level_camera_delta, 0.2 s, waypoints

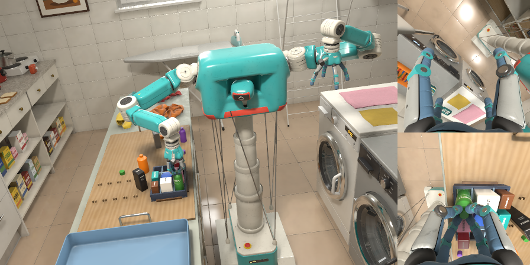R -200 863 1269, -1 100 -2, -75 0 66, 12, tips 0 -12 123, 13 0 123, 0 14 123, -13 0 123. L 476 574 1392, 0 100 0, -100 0 -5, 126, tips 0 73 123, 73 0 123, 0 -73 123, -73 0 123. Base. Camera 996, -6 47 88, 99 12 0

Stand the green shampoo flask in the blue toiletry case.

R500514500500501500488t500510495i487500493m500487493r513500493 L500500500 B500500500
